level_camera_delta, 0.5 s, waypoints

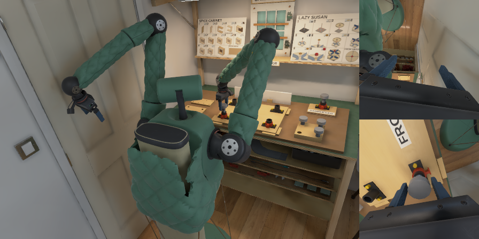R 197 869 1549, 0 100 0, -69 0 -73, 60. L -519 566 1082, 7 94 34, -81 -15 57, 110. Base. Camera 991, -7 51 86, 99 14 0

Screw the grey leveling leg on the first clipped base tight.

R499501500500432500500 L500500500500500500500 B500500499
